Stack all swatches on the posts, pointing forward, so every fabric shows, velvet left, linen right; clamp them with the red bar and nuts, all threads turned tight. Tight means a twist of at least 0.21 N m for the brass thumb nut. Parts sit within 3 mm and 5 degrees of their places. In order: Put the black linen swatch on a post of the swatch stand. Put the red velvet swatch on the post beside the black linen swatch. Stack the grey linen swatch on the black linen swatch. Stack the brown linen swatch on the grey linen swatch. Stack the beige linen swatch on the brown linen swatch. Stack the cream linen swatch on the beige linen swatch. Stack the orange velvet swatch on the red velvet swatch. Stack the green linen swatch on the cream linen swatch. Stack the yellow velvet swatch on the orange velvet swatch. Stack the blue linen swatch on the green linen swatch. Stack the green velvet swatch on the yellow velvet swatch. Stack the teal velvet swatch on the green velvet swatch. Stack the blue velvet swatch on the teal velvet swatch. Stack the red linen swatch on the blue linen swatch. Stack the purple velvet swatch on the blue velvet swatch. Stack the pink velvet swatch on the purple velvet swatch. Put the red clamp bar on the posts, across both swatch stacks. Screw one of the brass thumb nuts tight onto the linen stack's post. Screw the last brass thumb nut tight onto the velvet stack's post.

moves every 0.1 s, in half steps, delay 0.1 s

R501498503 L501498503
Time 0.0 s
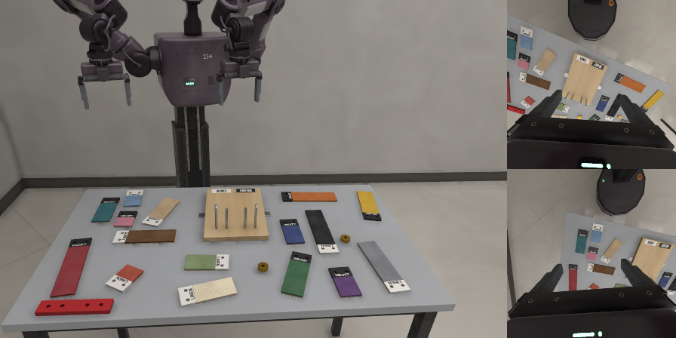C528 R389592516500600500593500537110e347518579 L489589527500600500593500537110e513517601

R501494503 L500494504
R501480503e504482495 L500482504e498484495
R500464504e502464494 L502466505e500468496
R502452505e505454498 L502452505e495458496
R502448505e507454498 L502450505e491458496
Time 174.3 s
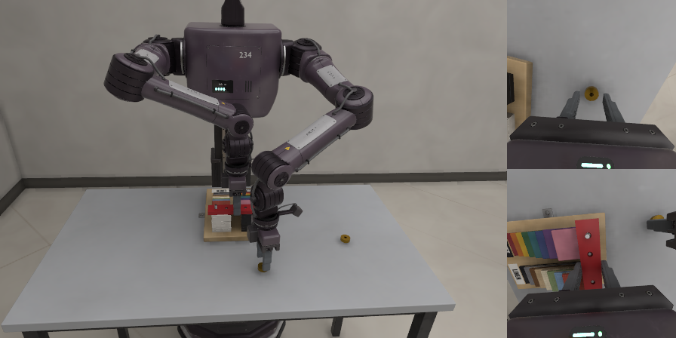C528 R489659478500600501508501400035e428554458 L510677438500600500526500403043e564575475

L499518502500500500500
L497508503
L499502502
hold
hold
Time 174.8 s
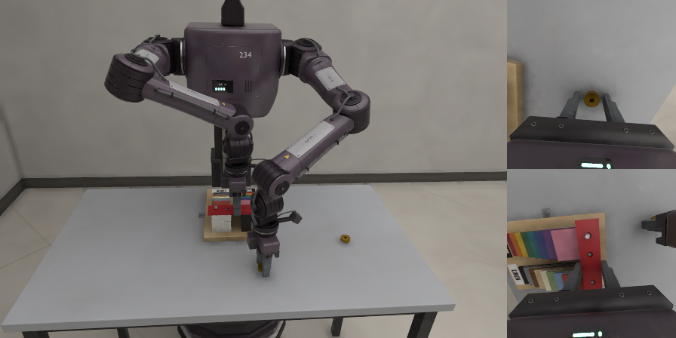C528 R489659478500600501508501400035e428554458 L510680438500600500526500403043e564576475

hold
hold
L497496501
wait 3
R499502502500500500514 L499498502500500500460
L499498502500500500460
L499498502500500500460
hold
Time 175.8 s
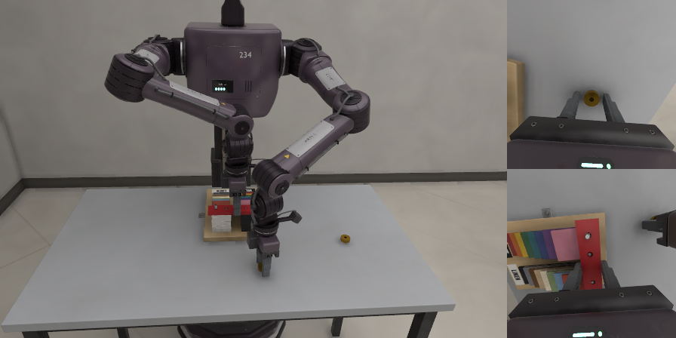C528 R489659478500600501508501400035e428554458 L509679438500600500526500403043e563576475

hold
L499498502500500500466
hold
hold
R499494502
R499488502
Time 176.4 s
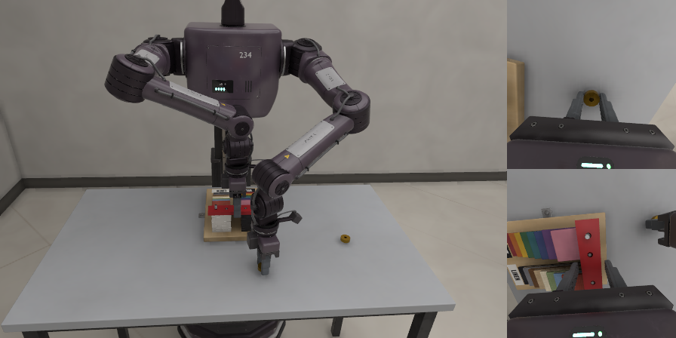C528 R490659478500600501508501400049e428554458 L509679438500600500526500403029e563576475

R497478503
R493462502
R481460499
R463472497
R439486492
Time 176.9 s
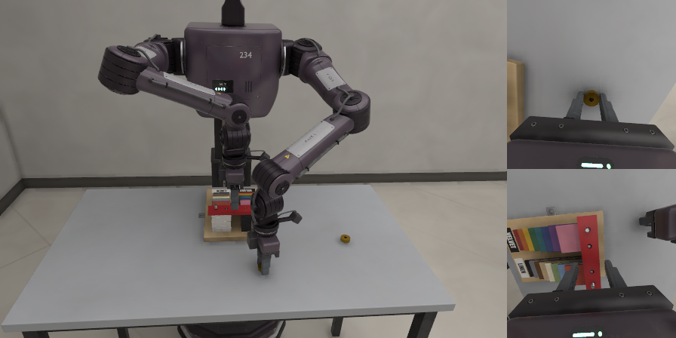C528 R485651477500600501508501400049e422549459 L510679438500600500526500403029e563576475

R413494486
R395498484 L497494503
R385500482e389484539 L499486504
R382500483e387484551 L499460504e506478496
R382498483e386494564 L496428505500498500500e511460493
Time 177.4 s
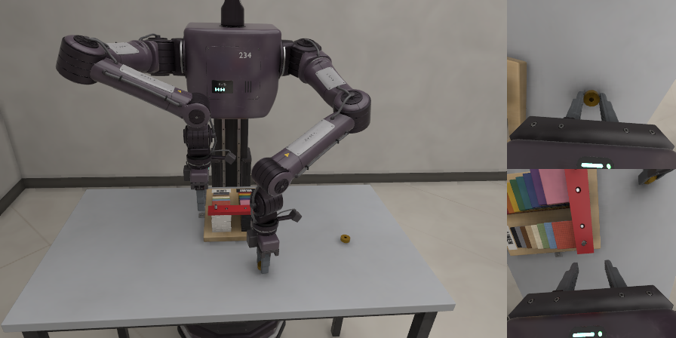C528 R457650472501600501508501400049e393545467 L509675438500600500526500403029e565574475

R382498483499500502500e383516578 L487402517500490500500e511454493
R381500481e391522589 L473390531500482500500e504436491
R380500483e406520597 L455396545500472500500e485416484
R381498481e418528604 L435416563503460499500e462414481
R385498482 L422446577503450499500e442428483
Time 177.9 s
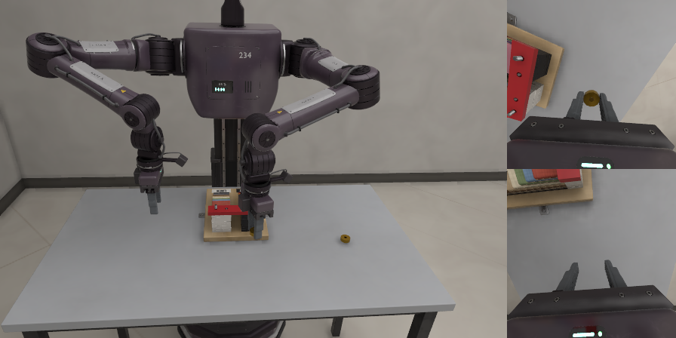C528 R425650466501600501508501400049e364550494 L499649447499600500546500411029e564555472

R391500482 L414476585500446500500e429450484
R409500485 L416492586500446500500e424474486
R433498490499500502500 L423498580502448501500e430504488
R457498495 L435500570502454501500e439516492
R480498497 L450502554502464501500e448520495
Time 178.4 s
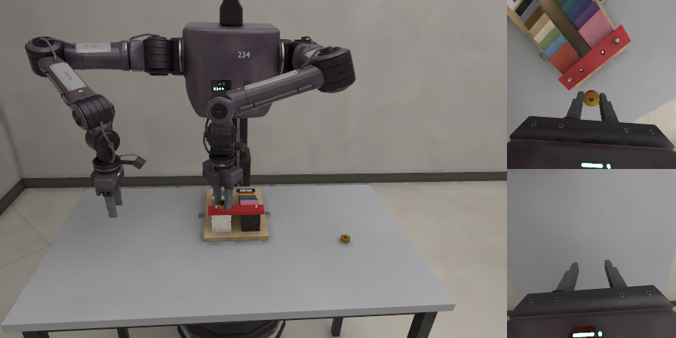C528 R402651462500600501508501400049e355554511 L475646469501600500584500446029e545549469

R494498500 L467504537499478502500
L484508520499488502500
L495512509
L500514504
L501512503
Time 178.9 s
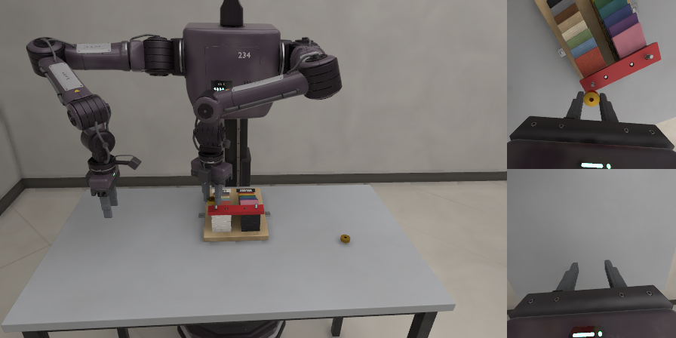C528 R401650461500600500508500400049e355554512 L472649473500600500588500453029e540553468

hold
hold
L501500503
hold
hold
hold
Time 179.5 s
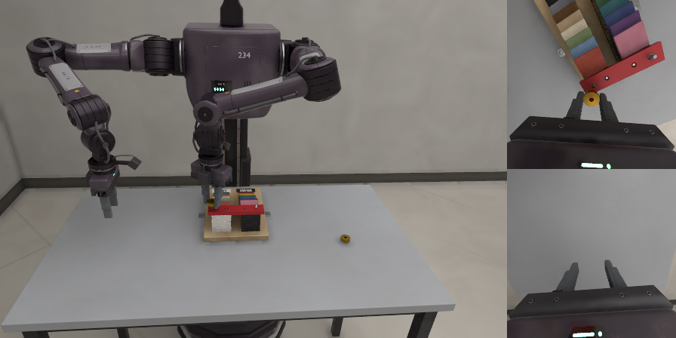C528 R401650461500600500508500400049e355554512 L472650473500600500588500453029e540554468

hold
L504498501
R505498504 L506498502
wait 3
L502500505
L505500508
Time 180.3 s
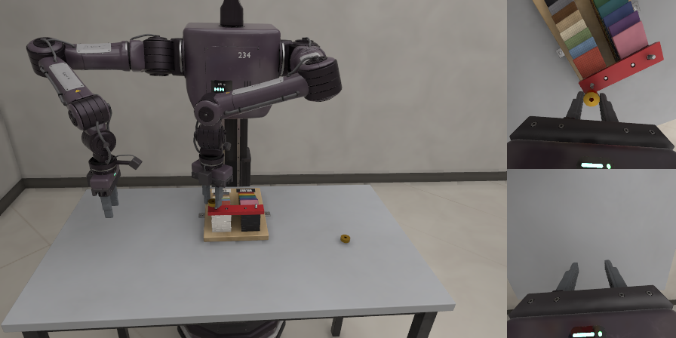C528 R402650462500600500508500400049e355554512 L472650473500600500588500453029e540554468

L510500514
L512502519
L511502517
L508500512
L504502506
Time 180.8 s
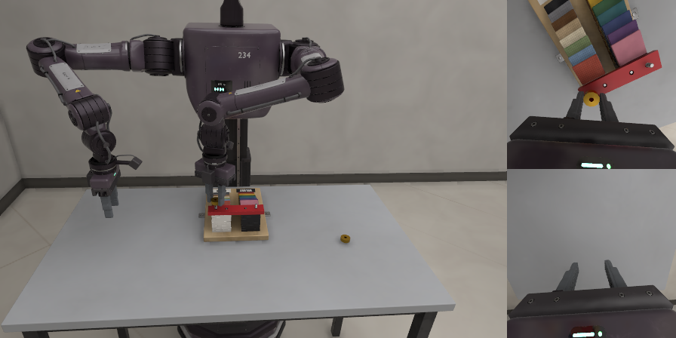C528 R402650462500600500508500400049e355554512 L474651476500600500588500453029e542555468

L501504503
L501506503
L501508503
L501510503
L503510503
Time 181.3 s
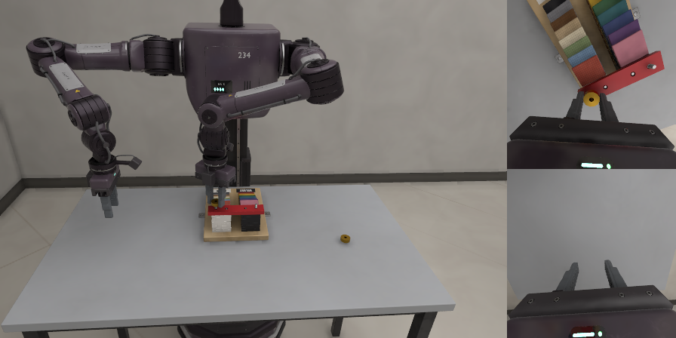C528 R402650462500600500508500400049e355554512 L474653476500600500588500453029e542556468

L503506503
L503504503
hold
hold
L503502503500550500500e489482500
L504502501500598500500
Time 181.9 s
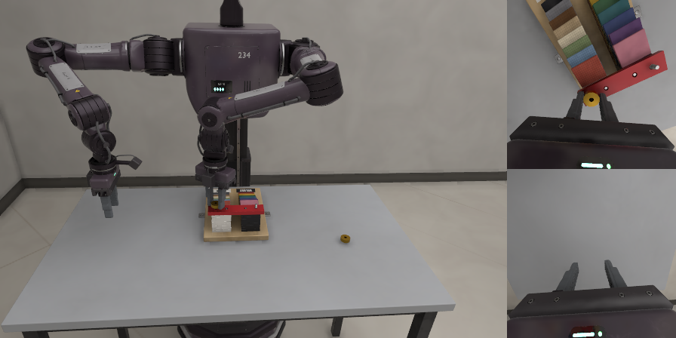C528 R402650462500600500508500400049e355554512 L474654476500600500573500432029e541555468

L504502501500616500500
R502498501 L504502501498616499500e480466503
L504502501498618499500
L502502501500618500500e476462506
L502502501500616500500
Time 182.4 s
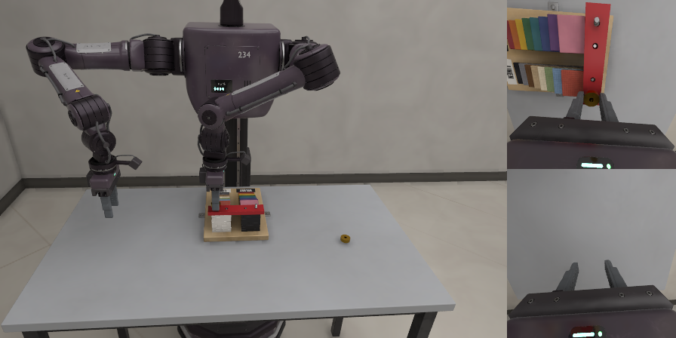C528 R402650462500600500508500400049e355554511 L474654476500600500483500401029e536545469

L502502501498618499500
L502502501498618499500e470462510
L500502500500618500500
L500502500500616500500
R501498503 L500500500499616502500e482482508
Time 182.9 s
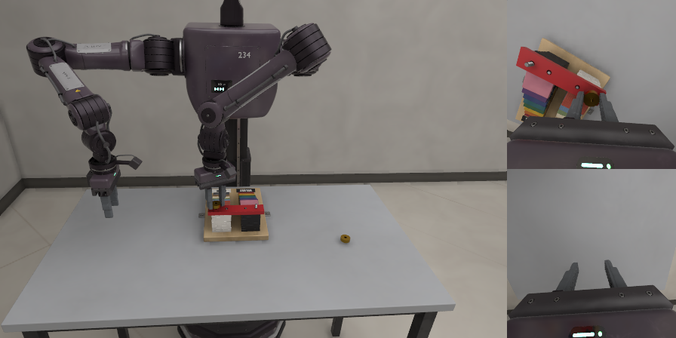C528 R402650462500600500508500400049e355554511 L474654476500600501404501470029e530535472

L499500502499618502500e493500502
L499500502499618502500e498504499
L499500502499616502500e498502499
L499500502499618502500e501506498
L499500504499618502500e501506498
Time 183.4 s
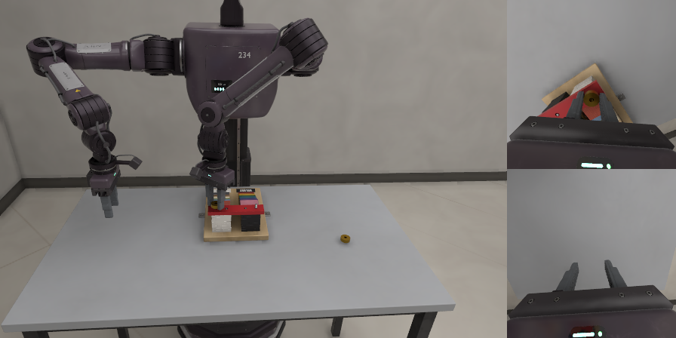C528 R402650462500600500508500400049e355554512 L474654476501600500431500573029e529535472

L499500504499616502500e497498501
L500500504502616501500e497498501
L500500504500618500500e496502500
L500500504500618500500e498502499
L500500504502616501500e501506498
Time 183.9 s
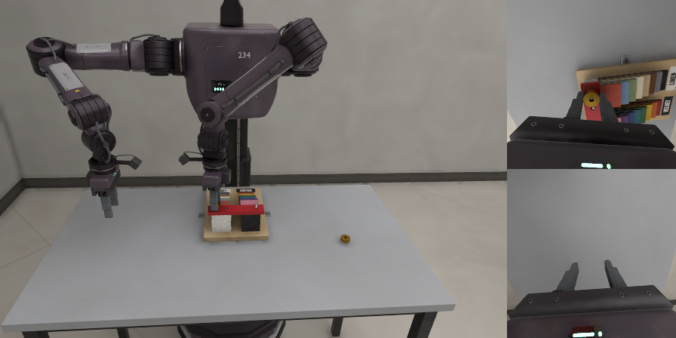C528 R402650462500600500508500400049e355554512 L474654476501600500535500594029e528534472

L502500505502616501500e503504499
L502500505502618501500e497500501
L502500505500618500500
L502500505500608500500
L502500505500568500500
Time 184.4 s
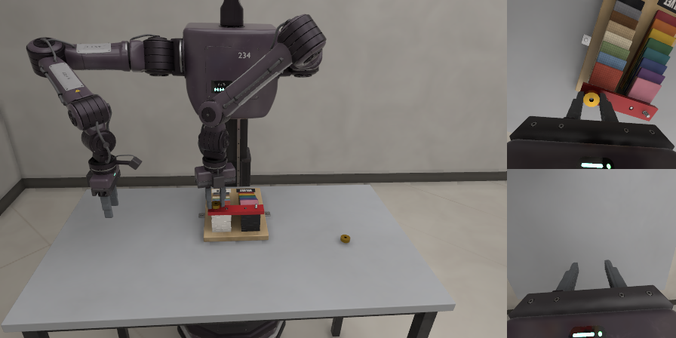C528 R402650461500600500508500400049e355554512 L474654476500600500600500508029e526531474

L502500505500524500500
hold
hold
L502500505500500500511
hold
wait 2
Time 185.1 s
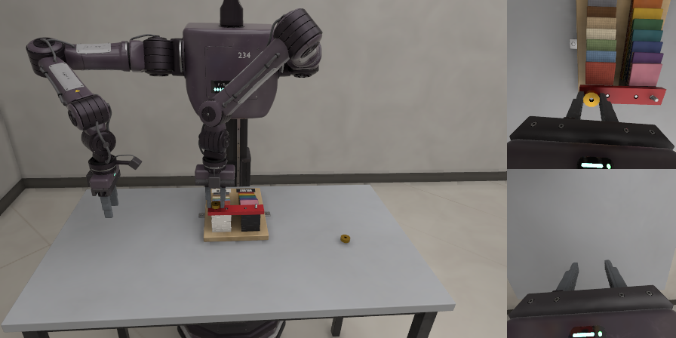C528 R402650461500600500508500400049e355554512 L474654476500600499600500502029e525530475

hold
L502500501500498500500
L502500501500472500500
L502498501500428500500
L500498500500398500500
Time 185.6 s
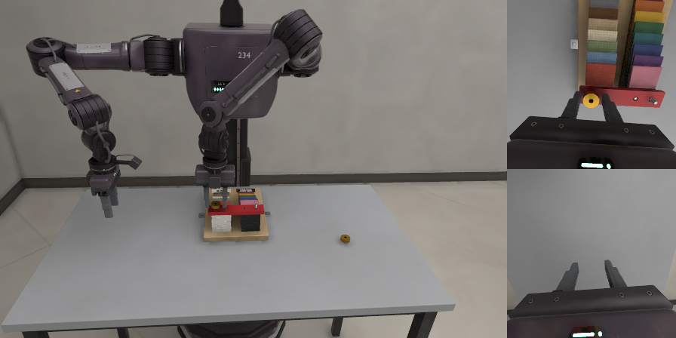C528 R402650462500600500508500400049e355554512 L474655477500600500598500518040e527532473

L499500502500388500500
L501500503500386500500
L502498501500386500500
L500498500500386500500
L499500502498386499500
